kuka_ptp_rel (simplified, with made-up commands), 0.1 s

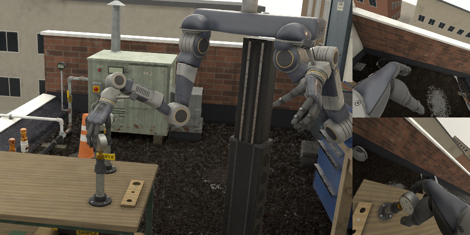R joints 10 20 19 96 15 -86 -36, 500 -325 251, 0 -1 -100, 99 16 0, 76, tips 15 1 125, 24 92 126, 7 92 126, -10 40 66, -21 39 59. L joints 86 47 -45 127 57 -96 78, 422 345 488, 50 -56 -66, -60 -78 20, 96, tips 15 12 123, 21 -106 124, 4 -106 125, -13 -107 122, -28 -104 102. Torso joints 830. Base. Camera 1568 770 803, -78 -55 -28, -59 81 5

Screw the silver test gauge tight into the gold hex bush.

R: PTP_REL {A1 2.87, A2 3.35, A3 -1.09, A4 -4.77, A5 3.69, A6 -5.17, A7 -10.66}
